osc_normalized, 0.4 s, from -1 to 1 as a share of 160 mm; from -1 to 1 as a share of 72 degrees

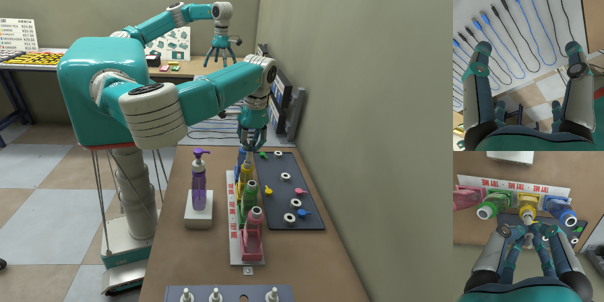R 379 -432 221, 0 0 -100, 82 57 0, 10, tips 0 -10 123, 12 0 124, 0 13 124, -13 0 124. L 463 139 293, 0 0 -100, 0 -100 0, 126, tips 0 73 123, 73 0 123, 0 -73 123, -73 0 123. Base. Camera 118 -954 602, 28 77 -57, 95 -31 5

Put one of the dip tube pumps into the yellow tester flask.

[-0.014, -0.006, -0.228, 0.000, 0.000, 0.000, 1.00, 0.000, 0.000, 0.000, 0.000, 0.000, 0.000, 0.000, 0.000, 0.000, 0.000, 0.000, 0.000, 0.000, 0.000, 0.000, 0.000, 0.000, 0.000, -1.00, 0.000, 0.000, 0.000, 0.000, 0.000, 0.000, 0.000, 0.000, 0.000, 0.000, 0.000, 0.000, 0.000, 0.000, 0.000]
